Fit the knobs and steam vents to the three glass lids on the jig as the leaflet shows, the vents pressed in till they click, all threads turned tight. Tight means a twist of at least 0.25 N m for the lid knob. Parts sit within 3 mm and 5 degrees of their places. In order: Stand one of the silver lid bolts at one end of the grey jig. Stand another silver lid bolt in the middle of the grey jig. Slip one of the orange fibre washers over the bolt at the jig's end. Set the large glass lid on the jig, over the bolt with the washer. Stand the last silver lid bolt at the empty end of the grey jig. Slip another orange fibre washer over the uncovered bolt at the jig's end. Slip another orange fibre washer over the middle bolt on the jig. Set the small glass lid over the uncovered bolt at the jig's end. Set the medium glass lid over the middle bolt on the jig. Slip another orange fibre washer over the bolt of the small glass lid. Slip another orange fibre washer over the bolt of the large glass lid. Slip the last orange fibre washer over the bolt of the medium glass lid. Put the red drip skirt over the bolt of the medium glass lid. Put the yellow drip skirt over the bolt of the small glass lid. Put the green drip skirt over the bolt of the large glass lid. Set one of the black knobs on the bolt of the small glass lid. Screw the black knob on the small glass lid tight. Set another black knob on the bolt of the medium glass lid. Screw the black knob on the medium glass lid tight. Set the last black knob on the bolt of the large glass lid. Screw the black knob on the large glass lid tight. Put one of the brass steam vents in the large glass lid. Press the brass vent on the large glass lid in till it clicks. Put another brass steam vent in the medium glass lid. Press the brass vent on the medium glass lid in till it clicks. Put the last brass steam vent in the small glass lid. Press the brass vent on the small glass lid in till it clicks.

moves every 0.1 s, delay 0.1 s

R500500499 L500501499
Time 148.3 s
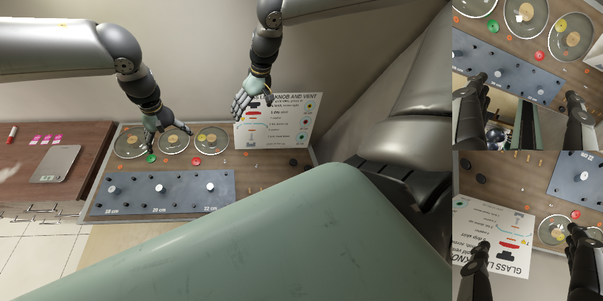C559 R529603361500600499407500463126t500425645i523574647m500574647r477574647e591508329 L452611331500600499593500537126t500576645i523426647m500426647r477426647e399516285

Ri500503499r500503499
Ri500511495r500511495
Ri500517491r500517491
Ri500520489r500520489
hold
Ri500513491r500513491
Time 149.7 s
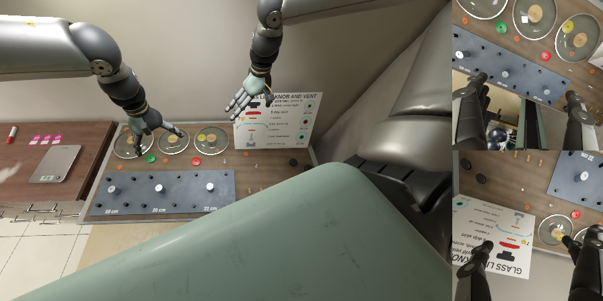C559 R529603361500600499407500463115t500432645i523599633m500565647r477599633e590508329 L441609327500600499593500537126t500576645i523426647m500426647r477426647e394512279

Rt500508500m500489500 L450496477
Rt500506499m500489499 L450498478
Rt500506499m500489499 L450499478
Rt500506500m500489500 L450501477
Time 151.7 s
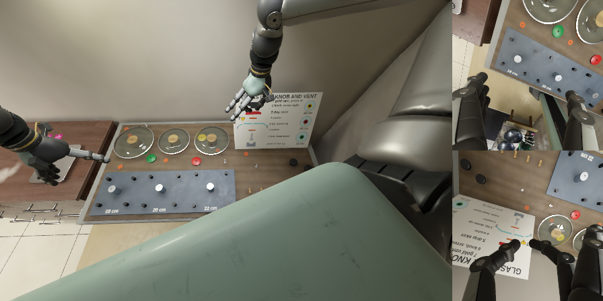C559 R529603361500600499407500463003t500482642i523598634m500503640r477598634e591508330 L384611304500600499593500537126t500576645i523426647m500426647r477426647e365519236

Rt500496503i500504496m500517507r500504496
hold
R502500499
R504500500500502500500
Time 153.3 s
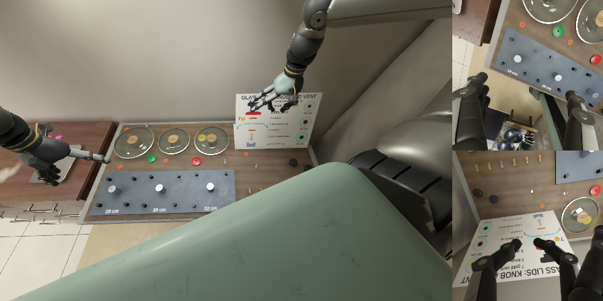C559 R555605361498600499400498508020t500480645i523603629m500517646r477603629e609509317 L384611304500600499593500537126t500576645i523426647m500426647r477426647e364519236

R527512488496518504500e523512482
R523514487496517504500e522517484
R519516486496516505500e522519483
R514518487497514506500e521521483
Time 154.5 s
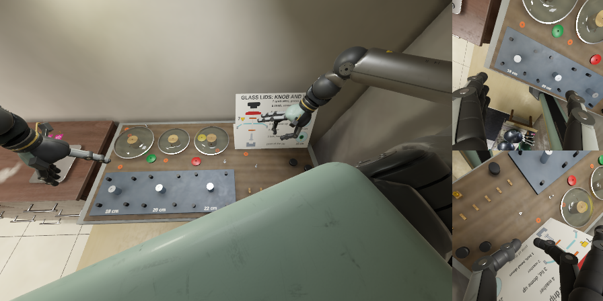C559 R557629347462592489421474556020t500480645i523603629m500517646r477603629e632543300 L384611304500600499593500537126t500576645i523426647m500426647r477426647e364519236

R455520487496498510500e491539512
R449516487497496509500e486537516
R448512485497494508500e482532520
R446509484498492508500e478527523
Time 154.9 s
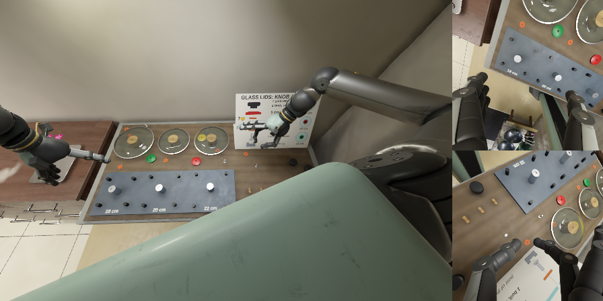C559 R536637342450585482423466554020t500480645i523603629m500517646r477603629e628561306 L384611304500600499593500537126t500576645i523426647m500426647r477426647e364519236

R444507482499491507500e474524526
R446504481499490505500e470520528
R448502480500488504500e467515530
R452500479501487503500e466508530
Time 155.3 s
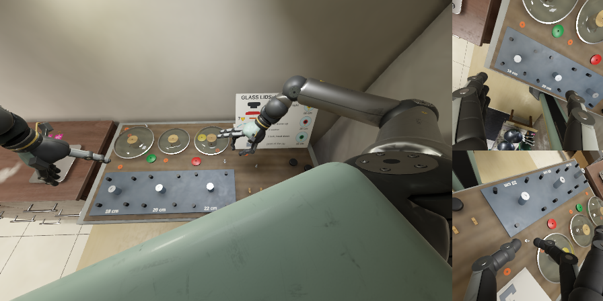C559 R512639334446580472419460543020t500480645i523603629m500517646r477603629e617572317 L384611304500600499593500537126t500576645i523426647m500426647r477426647e364519236

R456500478502487501500e465503529
R460500478504487500500e462498529
R466500480505487498500e462493528
R471500481505487497500e463488526
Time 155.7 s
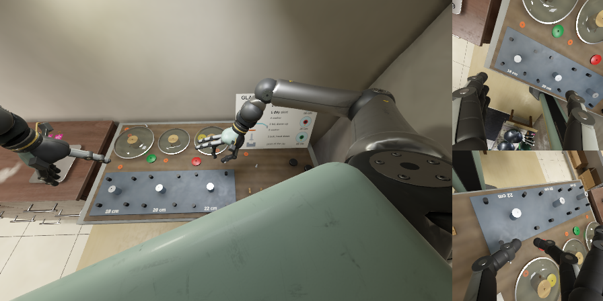C559 R494639325452580465413458524020t500480645i523603629m500517646r477603629e601574330 L384611304500600499593500537126t500576645i523426647m500426647r477426647e365519236

R476501483506487497500e462484524
R482502486507488496500e463481521
R487503489508488495500e463478519
R491504492509489494500e465475516
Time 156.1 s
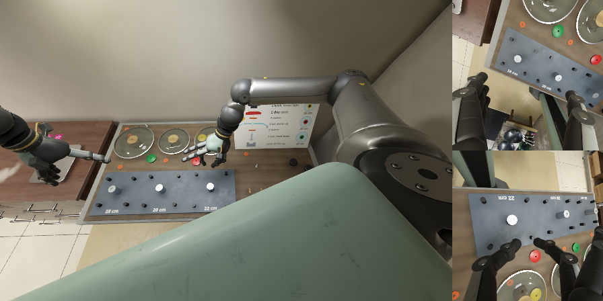C559 R484639319464586465407462503020t500480645i523603629m500517646r477603629e585567341 L384611304500600499593500537126t500576645i523426647m500426647r477426647e365519236

R495505495509490494500e467474513
R499505499509491493500e471473510
R502504503510492493500e471473508
R503503505510492493500e472474506
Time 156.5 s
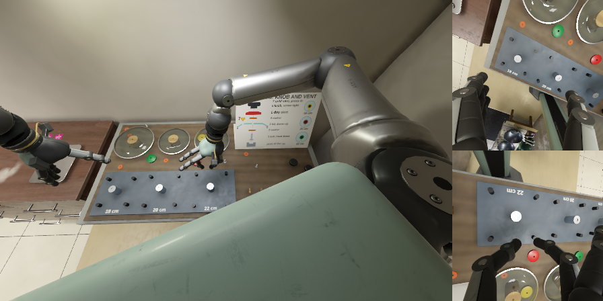C559 R483641318477594473405473485020t500480645i523603629m500517646r477603629e571556347 L384611304500600499593500537126t500576645i523426647m500426647r477426647e365519236

R505503507509493494500e476473504 Le501498501
R507503509509494494500e479473502
R507502511509495494500e480474501
R507502511508496495500e482479499
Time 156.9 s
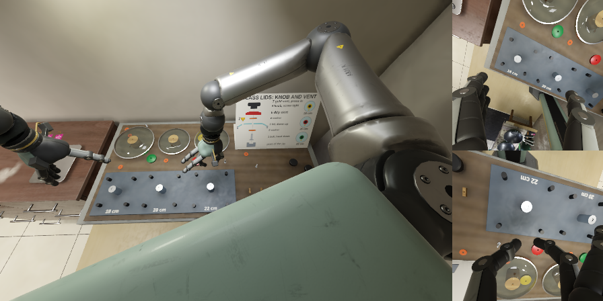C559 R485643322489598485405485472020t500480645i523603629m500517646r477603629e561545348 L384611304500600499593500537126t500576645i523426647m500426647r477426647e365518236

R507500511507497495500e484481498
R507500510506497495500e486484498
R507500510506497496500e489486498
R506499508505498497500e491487498
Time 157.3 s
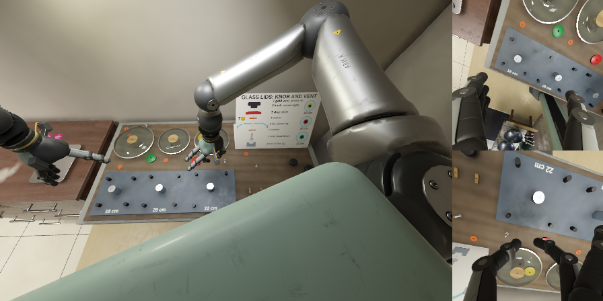C559 R488642328497600495406495466020t500480645i523603629m500517646r477603629e554536348 L384611304500600499593500537126t500576645i523426647m500426647r477426647e365518236

R505500505504499498500e495491499
R503500504503499499500e496493499
R503500502
hold
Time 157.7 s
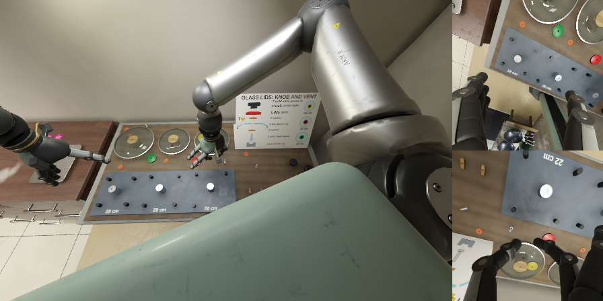C559 R490642331500600500407500464020t500480645i523603629m500517646r477603629e551533347 L384611304500600499593500537126t500576645i523426647m500426647r477426647e365518236

hold
hold
R513504501
R528508503500500501500
R542512504500500502500
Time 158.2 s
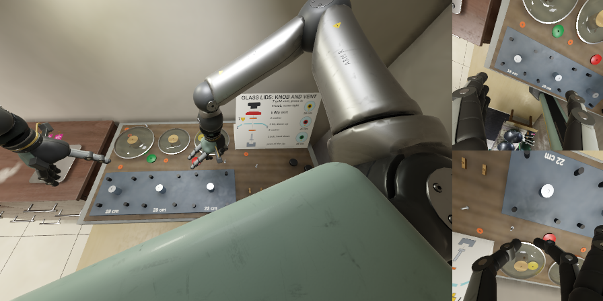C559 R492643331500600500407500464020t500480645i523603629m500517646r477603629e553533347 L384611304500600499593500537126t500576645i523426647m500426647r477426647e365518236

R550515505499500502500
R552516505499501503500e562519491
R552517506499501503500e564521486
R550520505499500502500e561524481
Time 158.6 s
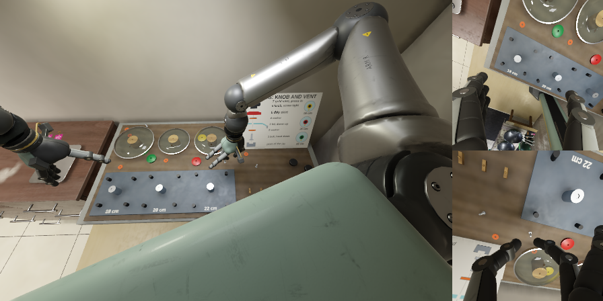C559 R511648333496600499407496465020t500480645i523603629m500517646r477603629e576538345 L384611304500600499593500537126t500576645i523426647m500426647r477426647e365518236

R547523505500500502500e554523478
R541526504500500501500e545523478
R536527505500500501500e534520479
R532530504e526518482
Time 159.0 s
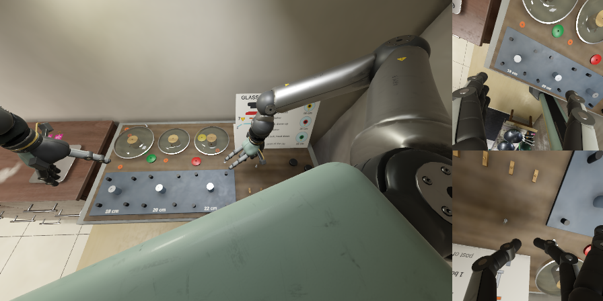C559 R531658335493600498407493465020t500480645i523603629m500517646r477603629e599548336 L384611304500600499593500537126t500576645i523426647m500426647r477426647e365518236

R527529503e519514486
R516522501e508507494
R505514500
R500507499
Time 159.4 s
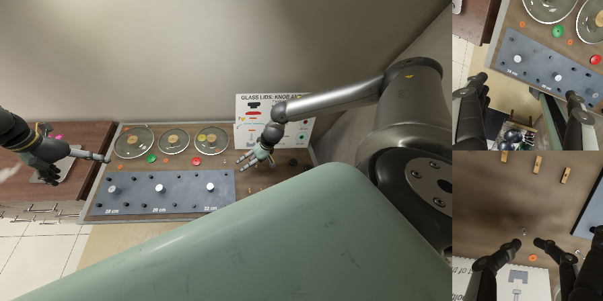C559 R542669336492600497407492465020t500480645i523603629m500517646r477603629e607554330 L384611304500600499593500537126t500576645i523426647m500426647r477426647e364518236

hold
hold
hold
hold
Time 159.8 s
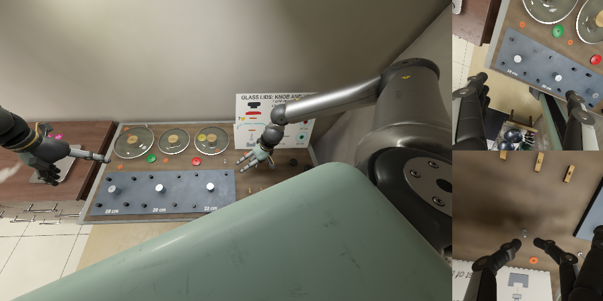C559 R542671336493600497407492465020t500480645i523603629m500517646r477603629e607555330 L384611304500600499593500537126t500576645i523426647m500426647r477426647e365518236

hold
R500505500
R501510500500500501500e502507498
R502514499e502511497
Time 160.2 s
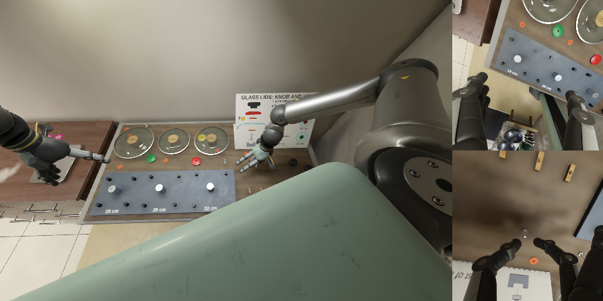C559 R542672337492600497407492465020t500480645i523603629m500517646r477603629e607555331 L384611304500600499593500537126t500576645i523426647m500426647r477426647e365518236

R502515499e501511498
R501513499e498508500
R501511499e498504501
hold
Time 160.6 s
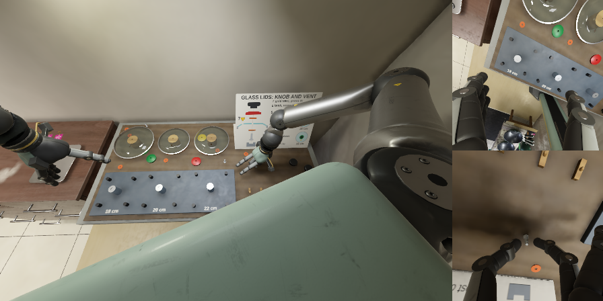C559 R542678336492600497407491465020t500480645i523603629m500517646r477603629e607560330 L384611304500600499593500537126t500576645i523426647m500426647r477426647e365518236

R500503499
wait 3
Rt500503500m500497500
Rt500504500m500496500
Rt500504500
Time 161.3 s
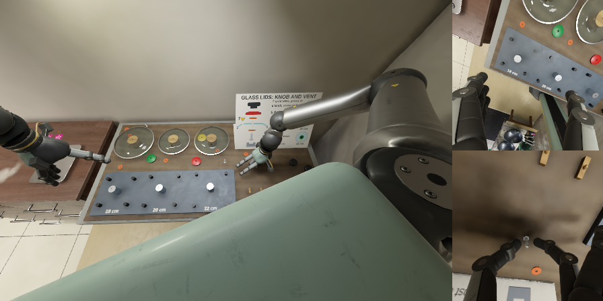C559 R543679336492600497407491465019t500480645i523603629m500517646r477603629e606560330 L384611304500600499593500537126t500576645i523426647m500426647r477426647e365518236

Rt500504500m500496500
Rt500504500m500496500
Rt500504500m500496500
Rt500504500m500496500
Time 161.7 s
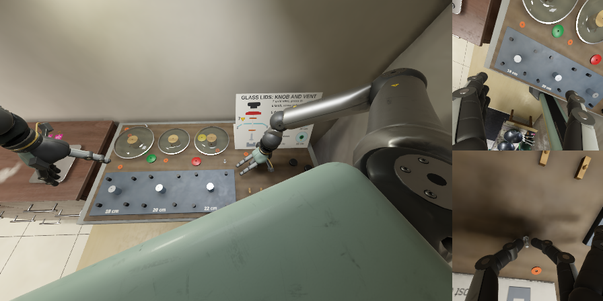C559 R543679336492600497407491465010t500485645i523603629m500513646r477603629e606560330 L384611304500600499593500537126t500576645i523426647m500426647r477426647e365518236

Rt500504500m500496500
Rt500504500m500496500
Rt500502500m500498500
Rt500502499i500498502m500495498r500498502
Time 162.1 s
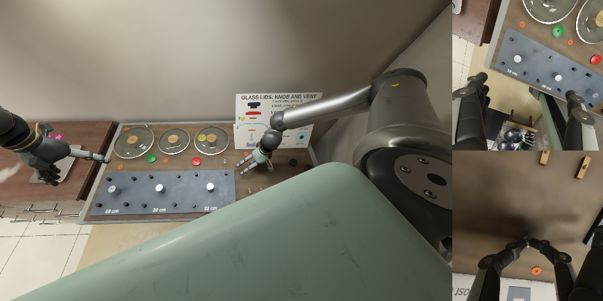C559 R543679336492600497407491465003t500488645i523603629m500509647r477603629e606560330 L384611304500600499593500537126t500576645i523426647m500426647r477426647e365518236

Rt500506497i500494505m500490495r500494505
Rt500508496m500485493
Ri500494505m500487493r500494505
Rt500509496i500494505m500486494r500494505
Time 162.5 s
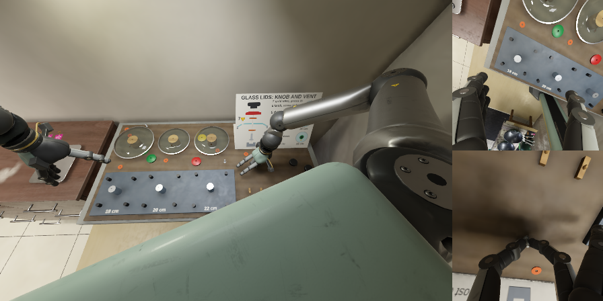C559 R543679336492600497407491465001t500489644i523599632m500508646r477599632e606560330 L384611304500600499593500537126t500576645i523426647m500426647r477426647e365518236

Ri500494505m500487494r500494505
Ri500493505r500493505
Ri500493505r500493505
hold
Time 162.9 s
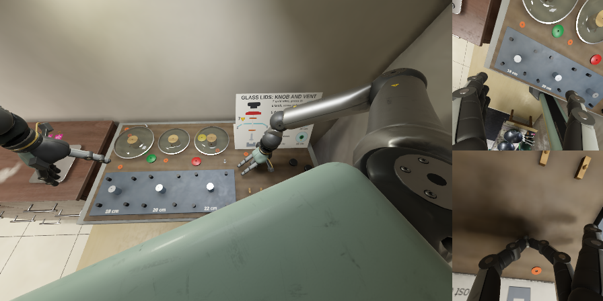C559 R543679336492600497407491465000t500490644i523593637m500508646r477593637e606560330 L384611304500600499593500537126t500576645i523426647m500426647r477426647e365518236

R500498499i500495503r500495503
R500493499
R493486496500501500500
R481479489499502500500i500498501r500498501
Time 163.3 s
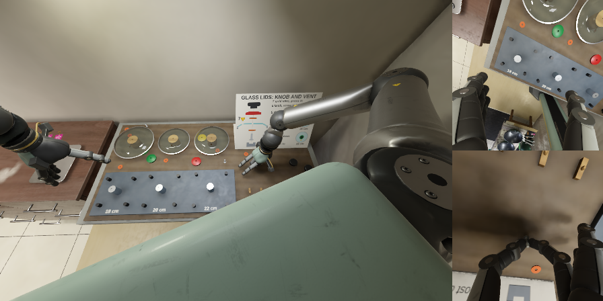C559 R543677336492600497407491465000t500490644i523586642m500508646r477586642e607560330 L384611304500600499593500537126t500576645i523426647m500426647r477426647e365518236

R471474483500503500500
R465474480500503500500i500497501r500497501
R461476478500504500500e469495520
R459480477500505500500e461494523
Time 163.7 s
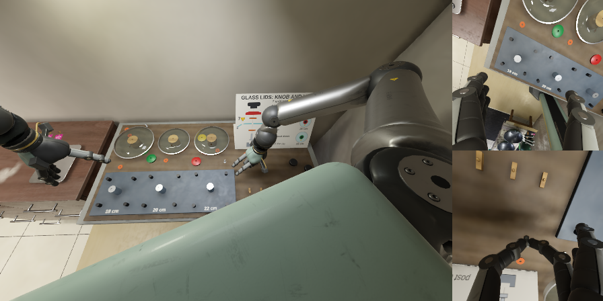C559 R531667330491600497406491468000t500490644i523584643m500508646r477584643e601558334 L384611304500600499593500537126t500576645i523426647m500426647r477426647e365518236

R458485476500505500500i500496502r500496502
R458490475499505500500
R458493475499505500500
R458494475500505500500
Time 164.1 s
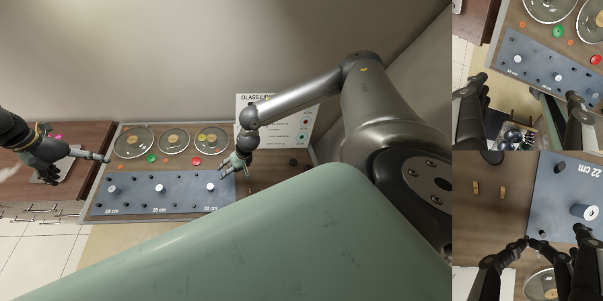C559 R513659321491600498403491475000t500490644i523580644m500508646r477580644e583557343 L384611304500600499593500537126t500576645i523426647m500426647r477426647e365518236

R459494477500504501500e446500509
R462495479500503501500
R464496480500503500500
R467498480
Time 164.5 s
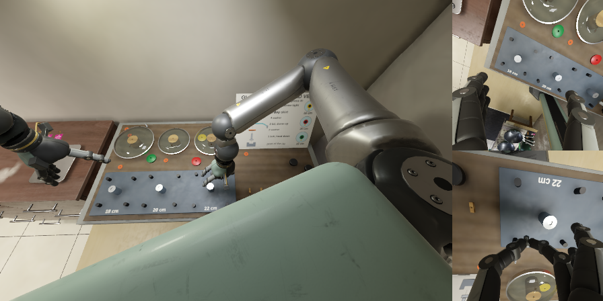C559 R495657311491600499402491481000t500490644i523579645m500508646r477579645e559558348 L384611304500600499593500537126t500576645i523426647m500426647r477426647e365518236

R475502484500502501500
R488507492
R498508498
hold
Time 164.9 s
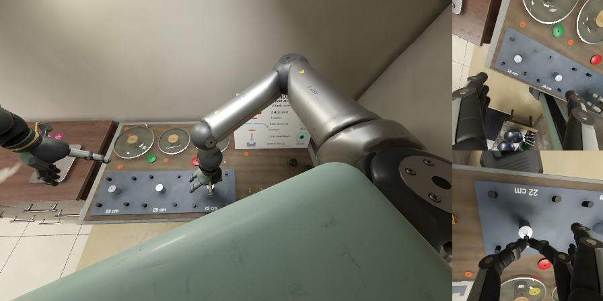C559 R484657305491600499402491484000t500490644i523579645m500508646r477579645e546561347 L384611304500600499593500537126t500576645i523426647m500426647r477426647e365518236

hold
hold
hold
hold
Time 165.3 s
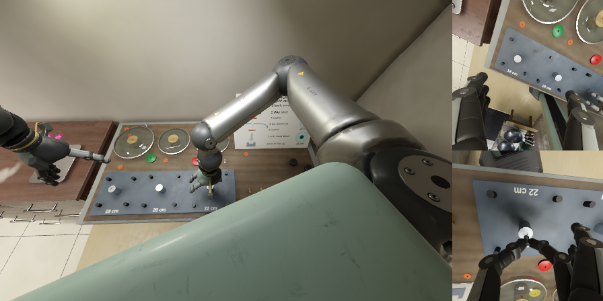C559 R484658305491600499402491484000t500490644i523579645m500508646r477579645e546562347 L384611304500600499593500537126t500576645i523426647m500426647r477426647e365518236

hold
hold
hold
R501501500
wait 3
R501503499
R501505499
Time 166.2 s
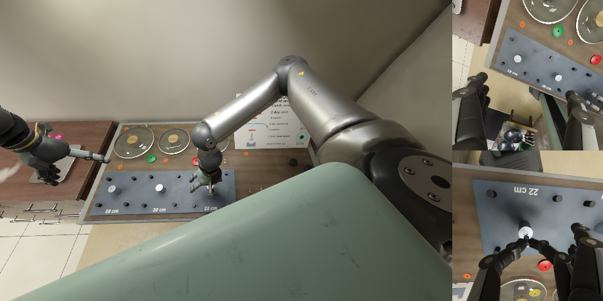C559 R484658305491600499402491484000t500490644i523579645m500508646r477579645e546562347 L384611304500600499593500537126t500576645i523426647m500426647r477426647e365518236

R501507499
R501508499
R501507499499499500500
R501505500
